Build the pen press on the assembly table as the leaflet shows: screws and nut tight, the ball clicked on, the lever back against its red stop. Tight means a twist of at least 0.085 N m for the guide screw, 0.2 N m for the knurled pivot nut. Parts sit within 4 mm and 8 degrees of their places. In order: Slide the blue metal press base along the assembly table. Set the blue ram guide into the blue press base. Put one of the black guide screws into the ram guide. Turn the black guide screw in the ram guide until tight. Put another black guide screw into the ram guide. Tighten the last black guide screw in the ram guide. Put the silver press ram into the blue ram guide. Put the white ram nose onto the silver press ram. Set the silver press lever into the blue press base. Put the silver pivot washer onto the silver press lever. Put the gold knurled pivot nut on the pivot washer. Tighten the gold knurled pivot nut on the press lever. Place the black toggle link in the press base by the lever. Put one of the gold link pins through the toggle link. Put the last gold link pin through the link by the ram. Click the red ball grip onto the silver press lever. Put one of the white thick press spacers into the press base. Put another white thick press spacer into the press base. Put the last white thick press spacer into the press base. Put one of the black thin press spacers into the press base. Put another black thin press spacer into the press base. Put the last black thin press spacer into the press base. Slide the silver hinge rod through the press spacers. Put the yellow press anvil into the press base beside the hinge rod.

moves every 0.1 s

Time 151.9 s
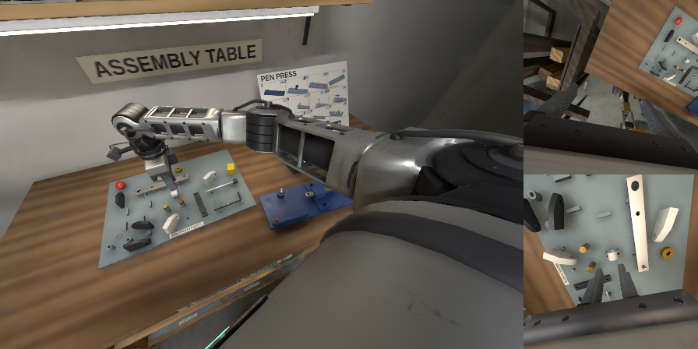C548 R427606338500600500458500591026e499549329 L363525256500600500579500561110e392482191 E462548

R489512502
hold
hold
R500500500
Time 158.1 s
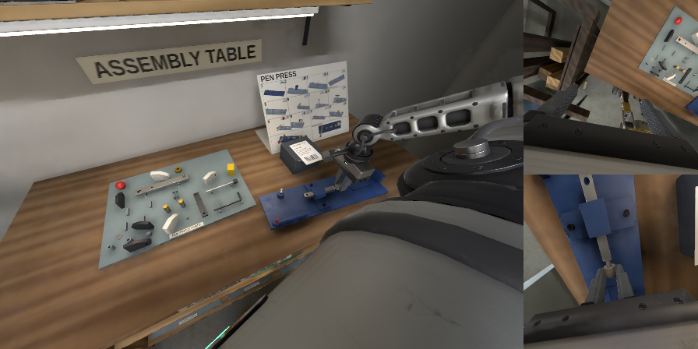C548 R562614342500600500469500595019e603516302 L363526256500600500579500561110e392482191 E462548

R497501499
R497502499
R497502499
R496500499
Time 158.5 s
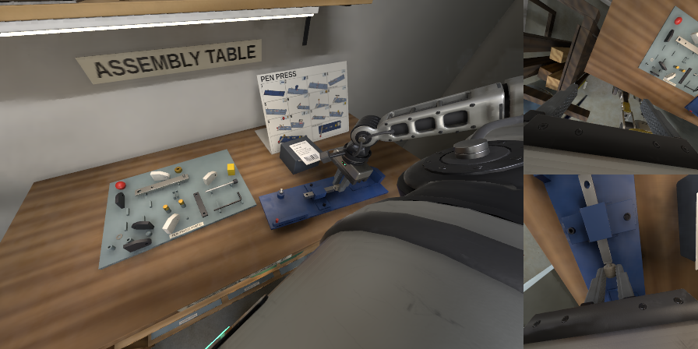C548 R560615342500600500470500595019e603516303 L363526256500600500579500561110e392482191 E462548

R494499498
R493499498
R494499498
R496500499
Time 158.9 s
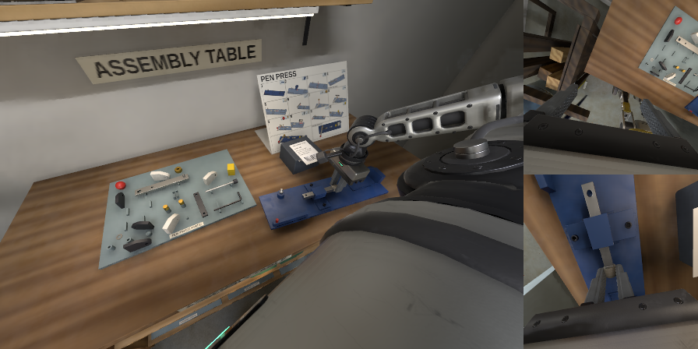C548 R558615341500600500469500595019e603517304 L363526256500600500579500561110e392482191 E462548

hold
hold
hold
R500500500500500500510
hold
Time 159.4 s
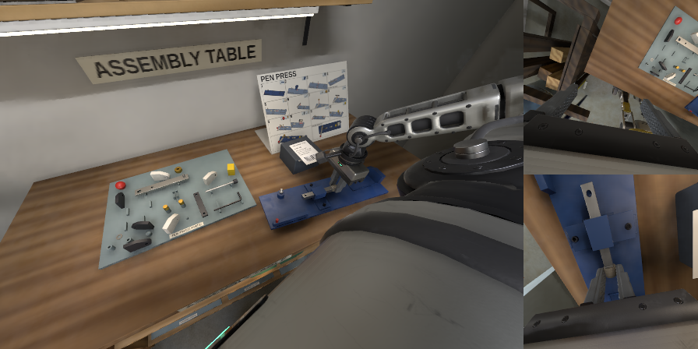C548 R557615341500600500469500595029e603517304 L363526256500600500579500561110e392482191 E462548

hold
hold
R500493500
R500481500
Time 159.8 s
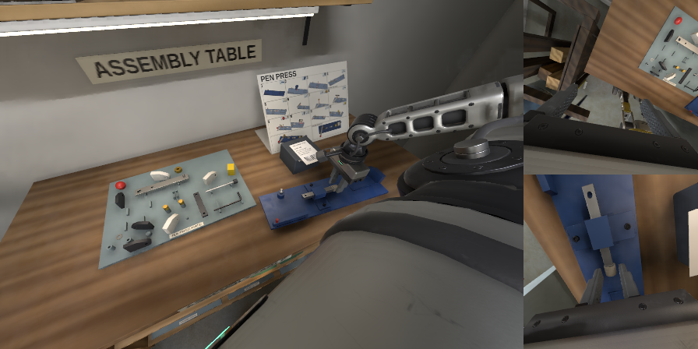C548 R557612341500600500469500595029e603517303 L363526256500600500579500561110e392482191 E462548

R493476496500497500519
R480479490500491500500
R468487485500486500500
R461495483500484500500
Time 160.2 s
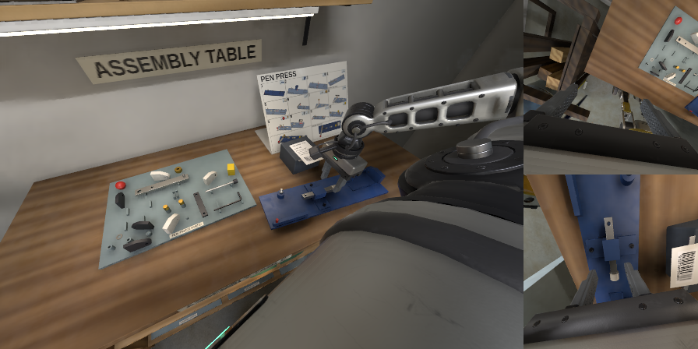C548 R547604336500600500455500589048e603516303 L363526256500600500579500561110e392482191 E462548

R456500487499483500500
R453500496499482500500
R452500507500484500500
R453500518500486500500
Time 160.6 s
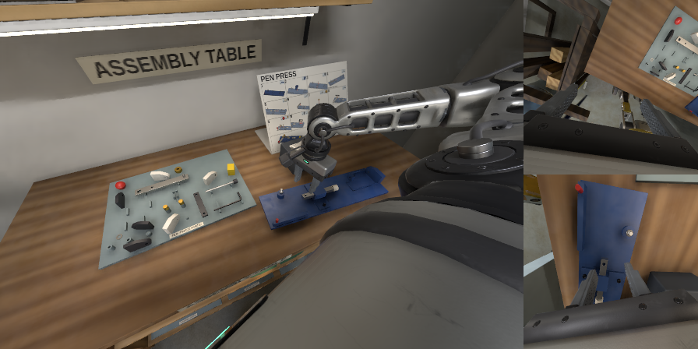C548 R527605337500600500434500575048e595529316 L363526256500600500579500561110e392482191 E462548

R455501525500488500500
R456500528500489500500e463527529
R457500529500489501500
R457500530500490501500
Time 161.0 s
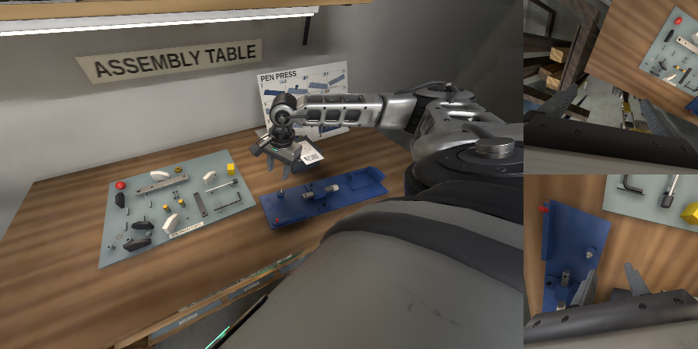C548 R507604349500600499422501563048e579541330 L363525256500600500579500561110e392482191 E462548

R457500529501490500500
R458500528501490500500
R463500525501491500500
R470500521500492500500
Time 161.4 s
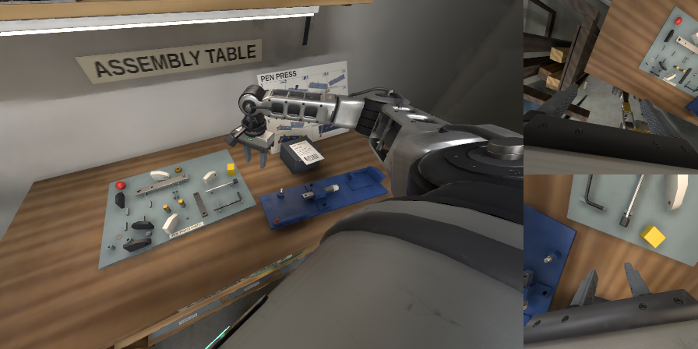C548 R490604361500600499414501551048e560548337 L363525256500600500579500561110e392482191 E462548

R480500514500495500500
R492501506501498501500
R499500501
hold
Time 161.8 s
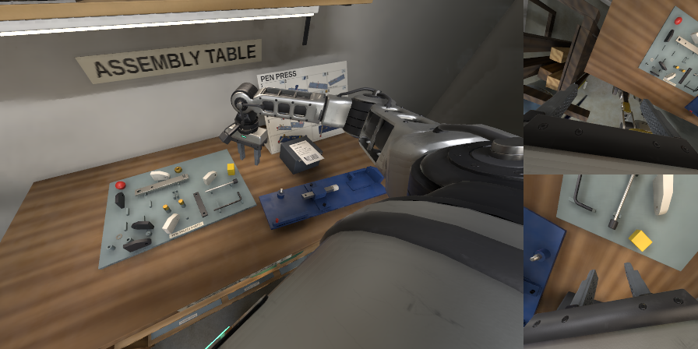C548 R486604364500600500412500548048e554548339 L363525256500600500579500561110e392482191 E462548

hold
B500500504
B500500516
B500500532
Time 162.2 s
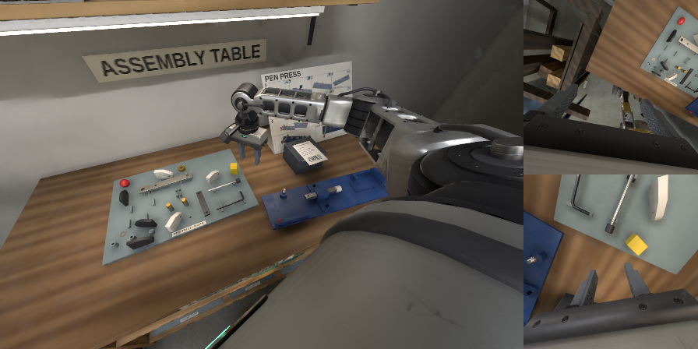C548 R486605364500600500412500548048e555548338 L363525256500600500579500561110e391482192 E462548

R498500499 L499500498 B500500546
B500500557
R499500500 B500500564
B500500567
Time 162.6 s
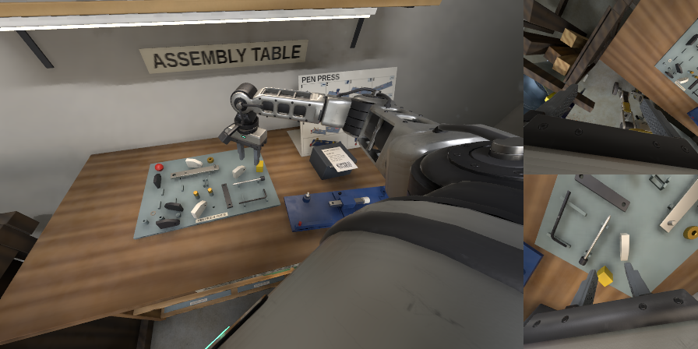C548 R486605364500600500412500548048e557548337 L363525256500600500579500561110e391482194 E462548

B500500564
B500500556
B500500544
B500500530
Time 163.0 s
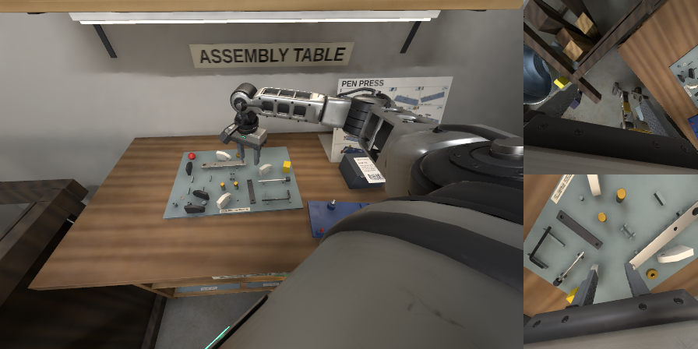C548 R486605364500600500412500548048e555548338 L363525256500600500579500561110e392482192 E462548

R501500500 B500500514
R502500500 L501500502
hold
hold
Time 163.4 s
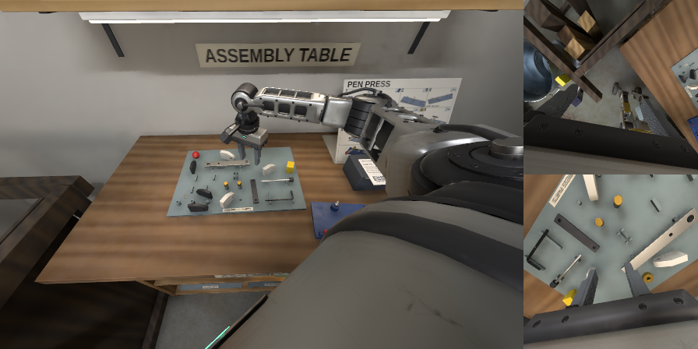C548 R486605364500600500412500548048e554548338 L363525256500600500579500561110e392482191 E462548

hold
R486500504500512500500
R472500508500526500500
R462500511500535500500
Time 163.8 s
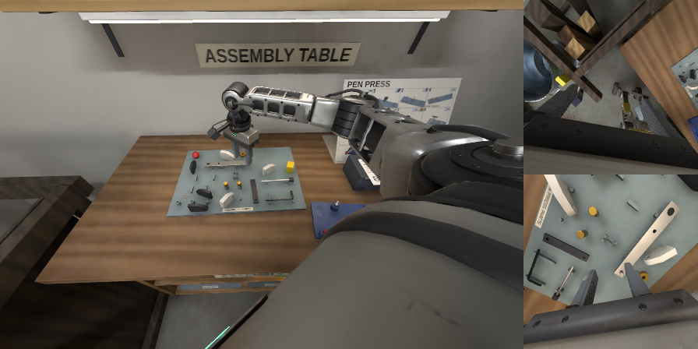C548 R478605366500600500428500569048e548549339 L363525256500600500579500561110e392482191 E462548

R457500512500540500500
R454499513500542500500
R455500512501541499500
R465505510501532499500
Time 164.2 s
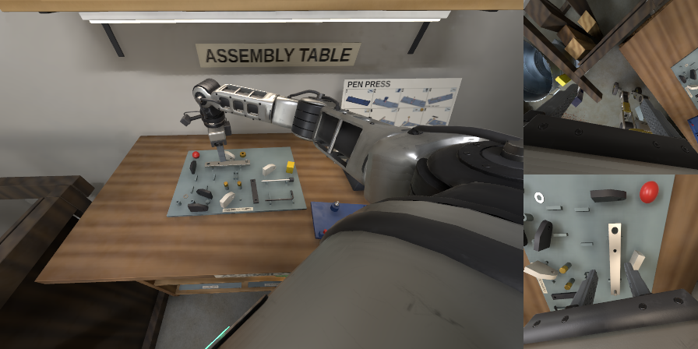C548 R459605371501600499480501598048e525550339 L363525256500600500579500561110e392482191 E462548

R477508506501521500500
R489506503501511501500
hold
R500501501
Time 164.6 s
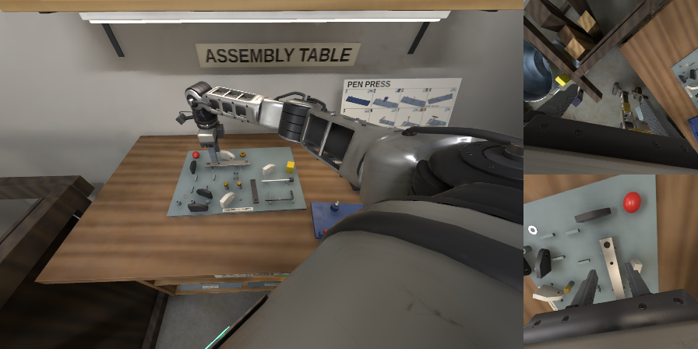C548 R455607373500600500495500600048e517550337 L363525256500600500579500561110e392482191 E462548

hold
R500502500
R501511500
R501520501
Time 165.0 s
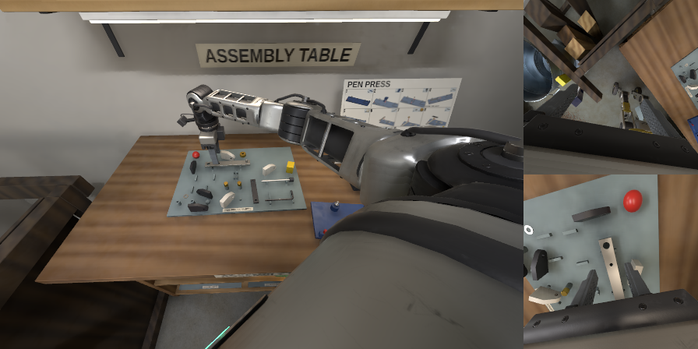C548 R455610373500600500495500600048e517551337 L363525256500600500579500561110e392482191 E462548

R500522501
R500519500
R501514500
R500508500
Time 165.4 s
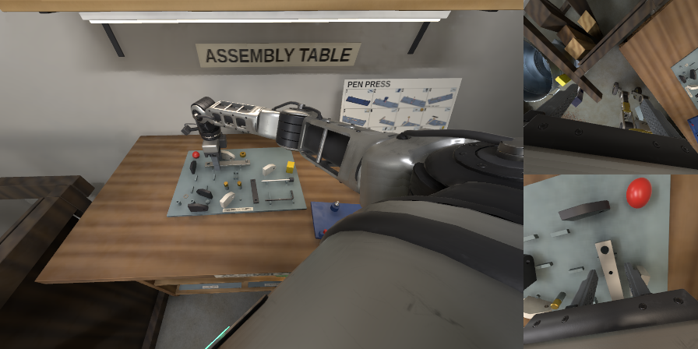C548 R455618373500600500495500600048e516554335 L363525256500600500579500561110e392482191 E462548

hold
hold
R500500500500500500460
R500500500500500500460
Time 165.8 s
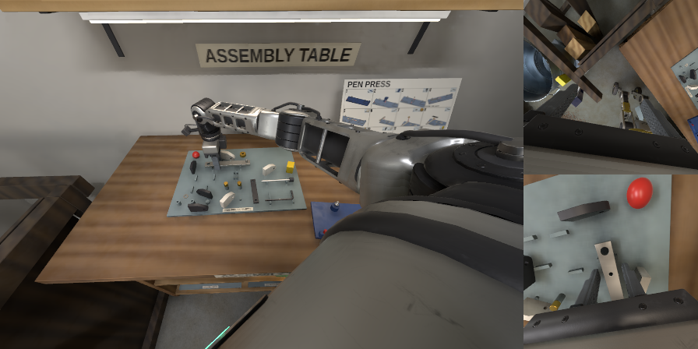C548 R455618373500600500495500600025e516554335 L363525256500600500579500561110e392482191 E462548

R500500500500500500461
hold
R500499500
R500492500
R500484500
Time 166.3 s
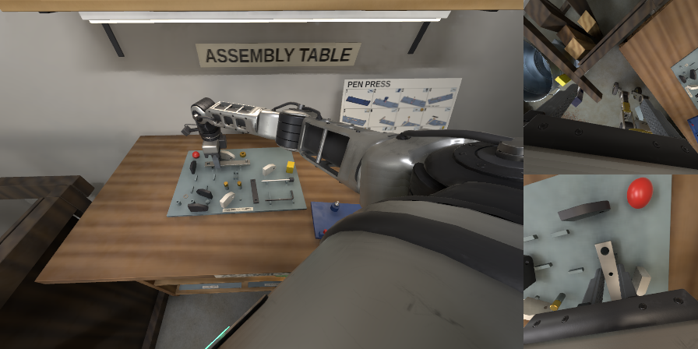C548 R455617373500600500495500600024e516554335 L363525256500600500579500561110e392482191 E462548

R500477500
R500473500
R500475500
R500481500
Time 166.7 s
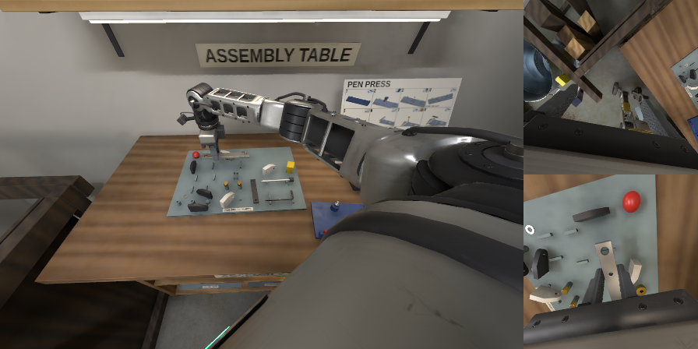C548 R455607373500600500495500600024e518550337 L363525256500600500579500561110e392482191 E462548

R500490500
hold
R500499500
hold
B500500499
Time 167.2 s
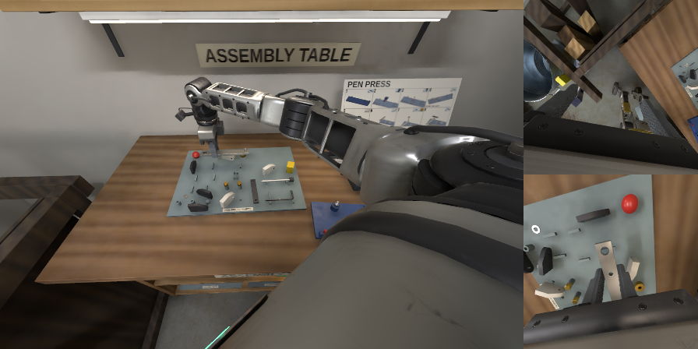C548 R455604373500600500495500600024e518548337 L363525256500600500579500561110e392482191 E462548

B500500491
R500499500500500499500 B500500476
R502500501 L501500501 B500500460
L501500502 B500500447
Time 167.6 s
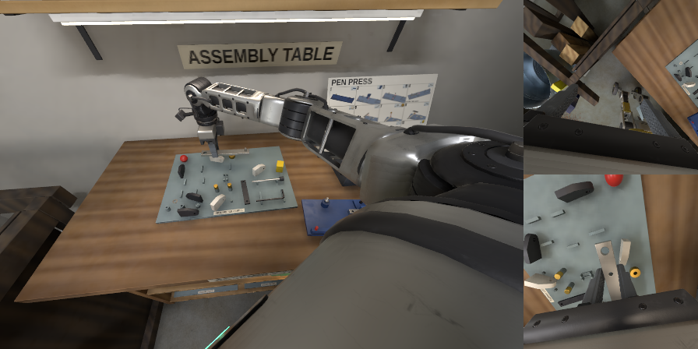C548 R455604373500600500495500600024e515548338 L363526256500600500579500561110e393482189 E462548

B500500438
R501499500 B500500434
B500500434
B500500439
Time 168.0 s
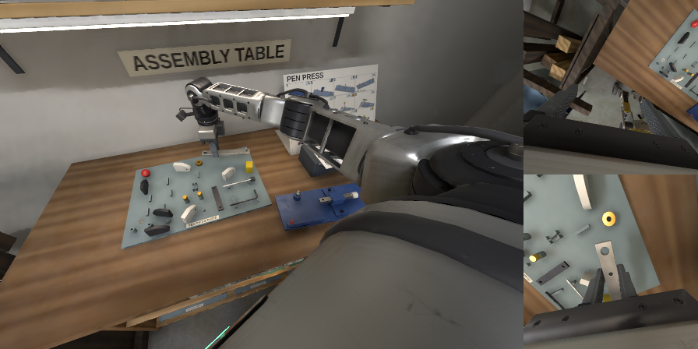C548 R456604373500600500495500600024e515548338 L363525257500600500579500561110e393482189 E462548

B500500449
B500500462
R499498499 B500500478
R498499499
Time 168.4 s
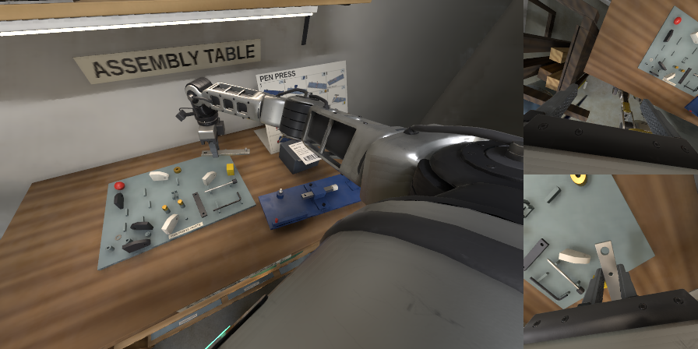C548 R455604373500600500495500600024e518548337 L363525256500600500579500561110e392482191 E462548

R498499499 L499500498
hold
hold
hold
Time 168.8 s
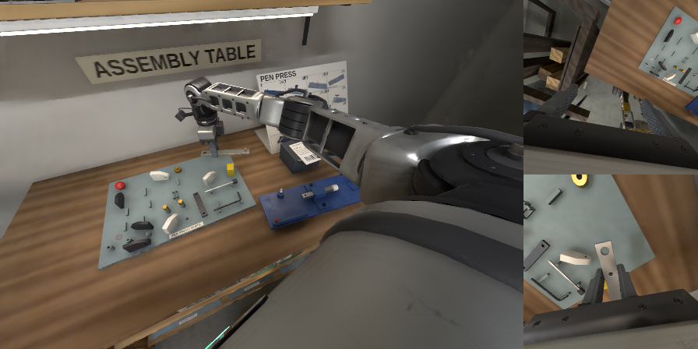C548 R455604373500600500495500600024e517548337 L363525256500600500579500561110e392482191 E462548

R510499492500509500500
R521499482500518500500
R531499476500524499500
R536499472500529499500
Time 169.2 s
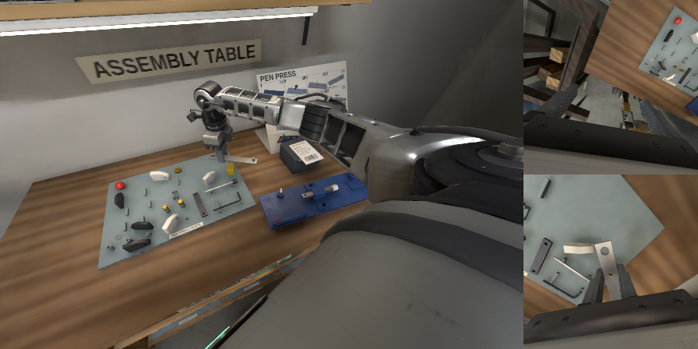C548 R465604365500600500524499597024e529551339 L363525256500600500579500561110e392482191 E462548

R538500469499532500500
R539500468499532500500
R539499469499532499500
R539499469499533499500
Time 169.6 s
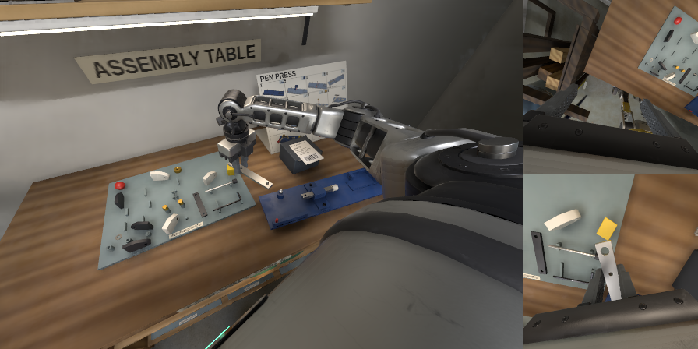C548 R482604351500600500567500574024e550554337 L363525256500600500579500561110e392482191 E462548

R539499468499533499500
R540499468500533499500
R540500468500533499500
R539500468499532499500
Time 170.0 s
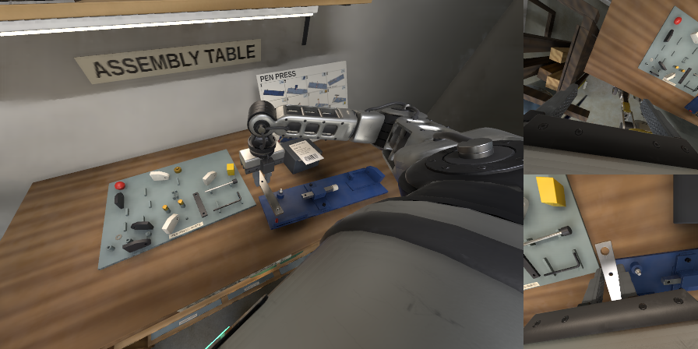C548 R499604337500600501594500533024e568552332 L363525256500600500579500561110e392482191 E462548

R537499470499531500500
R534500472499529500500
R523507481499520499500
R512514491499510499500
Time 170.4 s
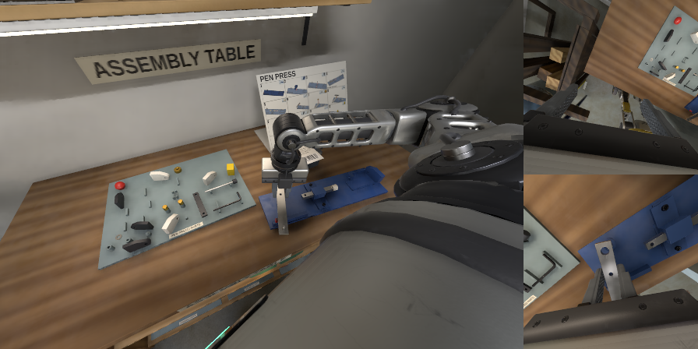C548 R511607327500600500600500498024e582546326 L363525256500600500579500561110e392482191 E462548

R504511497
R501503499
hold
hold
R501501500500498501500
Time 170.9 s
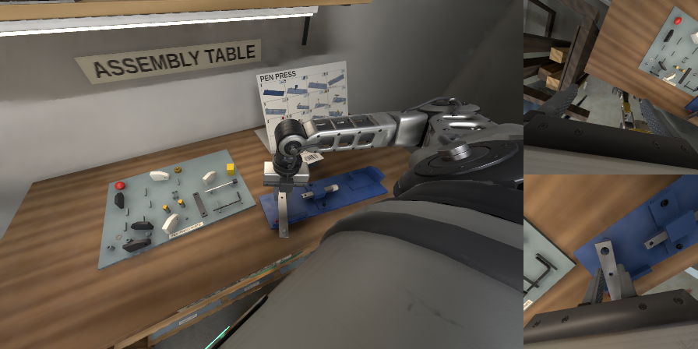C548 R511609327500600500600500496024e583546325 L363525256500600500579500561110e392482191 E462548

R501503500500496501500
R501506500
R500509500
R500508500
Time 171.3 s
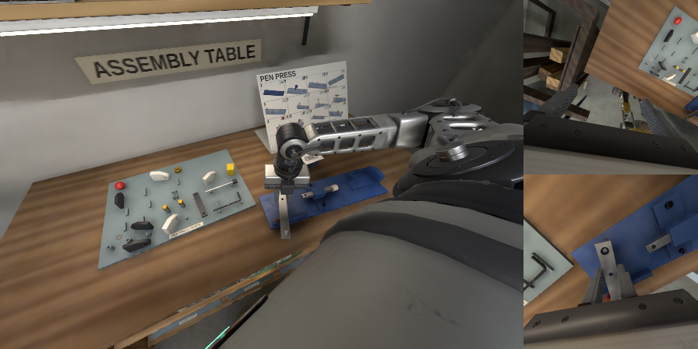C548 R512611327500600500600500500024e583547325 L363525256500600500579500561110e392482191 E462548

R500505500
R500505500
R500506500
hold
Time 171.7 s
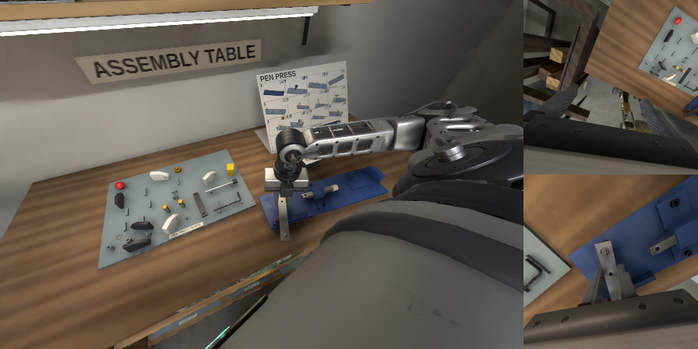C548 R512614327500600500600500500024e583548324 L363525256500600500579500561110e392482191 E462548

R500500499
hold
hold
R499499500499501500500
R499499500499502500500
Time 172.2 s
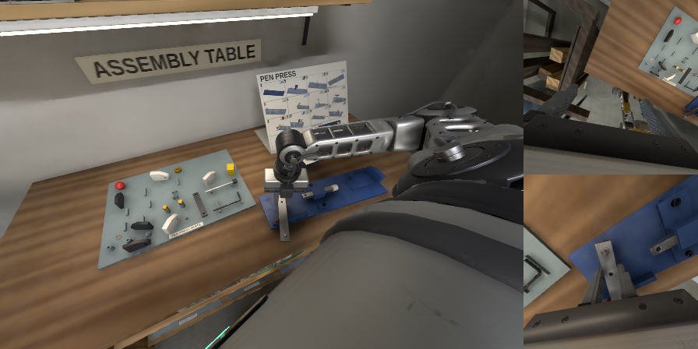C548 R512615327500600500600500499024e583548324 L363525256500600500579500561110e392482191 E462548

R499499500500503500500
R499500500500502500510
R500500500500501500509
R500498500
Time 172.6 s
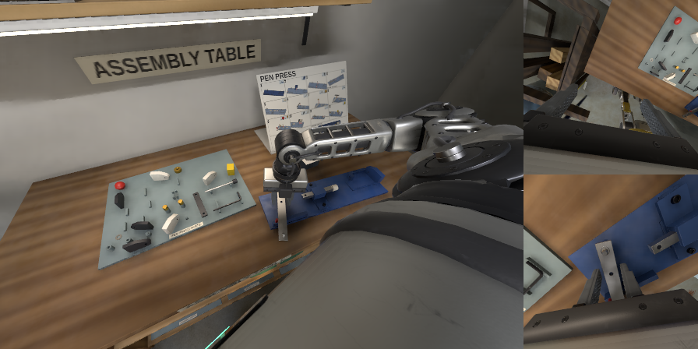C548 R511615327500600500600500496034e583548325 L363525256500600500579500561110e392482191 E462548

R500490500
R500481500
R500478500
R500480500
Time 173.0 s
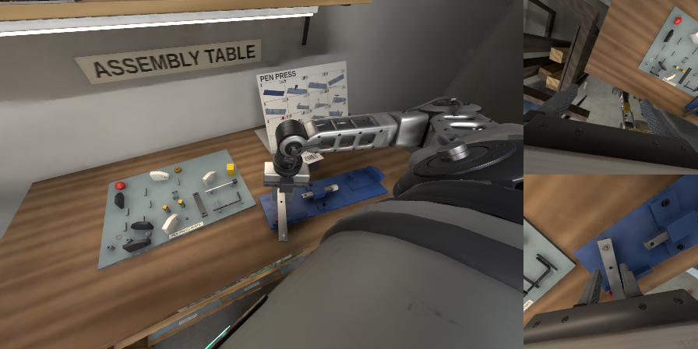C548 R511608327500600500600500496033e583546325 L363525256500600500579500561110e392482191 E462548

R500488500
R501496500
hold
hold
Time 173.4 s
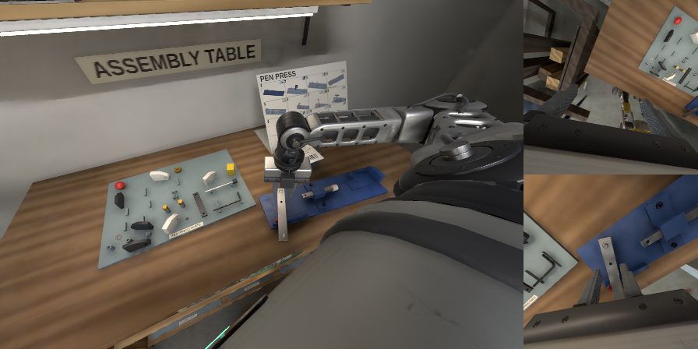C548 R512604327500600500600500496033e584544325 L363525256500600500579500561110e392482191 E462548

B500500501
B500500510
B500500526
R499500500 L499500499 B500500543
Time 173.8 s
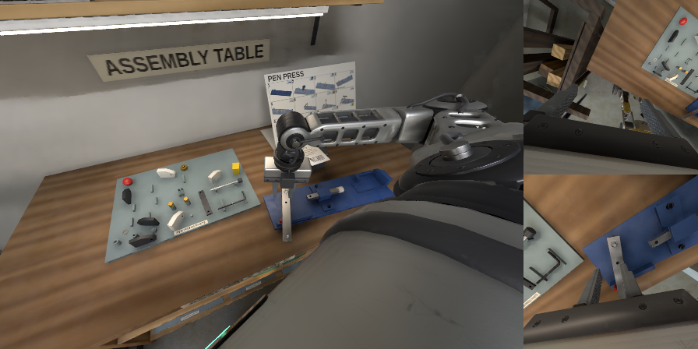C548 R512605327500600500600500496033e585545323 L363525256500600500579500561110e391482193 E462548

L499500498 B500500556
R499500500 B500500562
R499500500 L500500499 B500500561
B500500555
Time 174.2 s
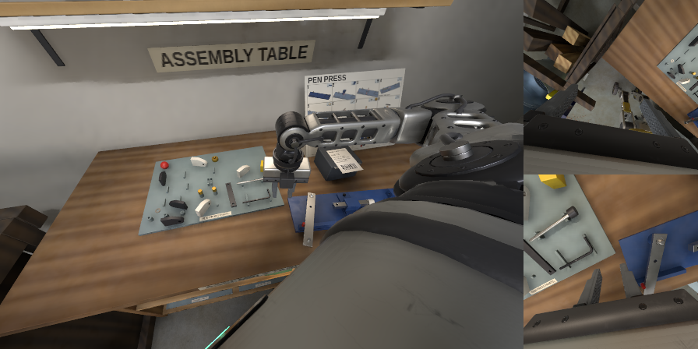C548 R511605327500600500600500496033e586545323 L363525256500600500579500561110e391482193 E462548

B500500543
R501500500 B500500526
L501500501
R501500500 L501500502
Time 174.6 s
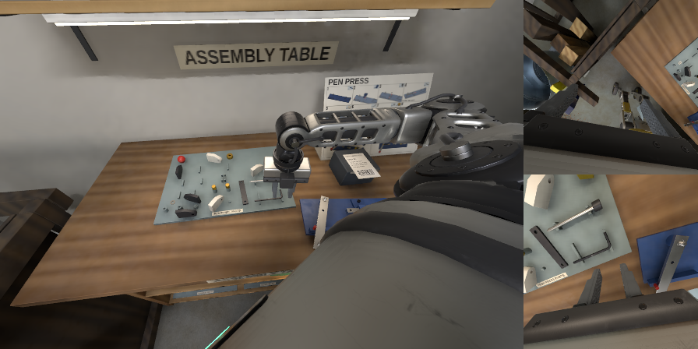C548 R511605327500600500600500496033e583545325 L363525256500600500579500561110e392482191 E462548

R501500500
hold
hold
hold
R486500501500500500507
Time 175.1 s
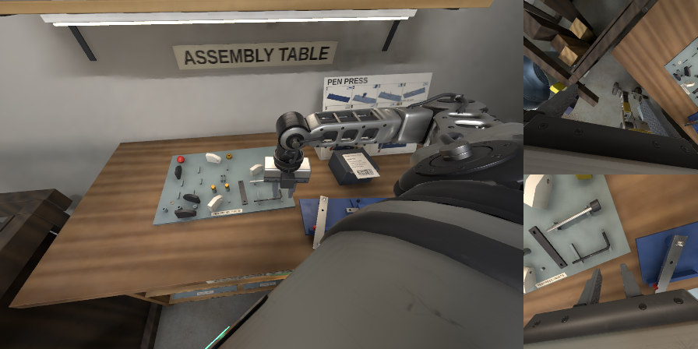C548 R511605327500600500600500496033e584545325 L363525256500600500579500561110e392482191 E462548

R470500501500501500500
R458500502
R452500502500501500500
R450500502500502500500
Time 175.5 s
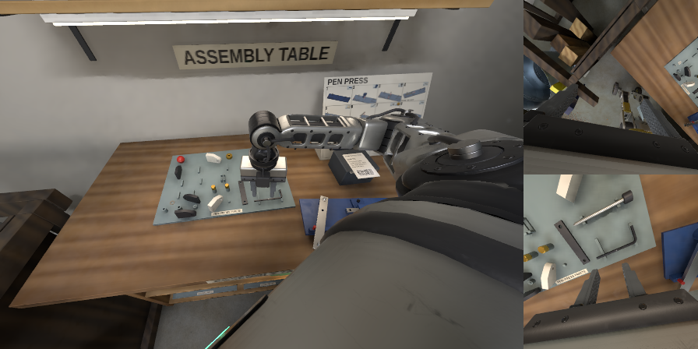C548 R495605328500600499600500495040e567557331 L363525256500600500579500561110e392482191 E462548

R449500502
R449500502501501500500
R449500502501501500500
R448499502500502500500
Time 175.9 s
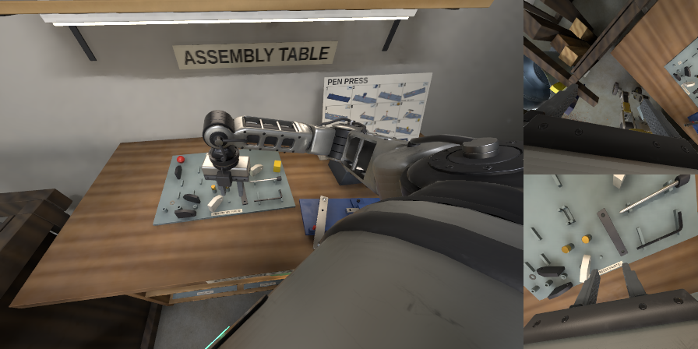C548 R472605329500600500600500492040e542563334 L363525256500600500579500561110e392482191 E462548

R449499502
R449500502501501501500
R449500502501502501500
R448500503
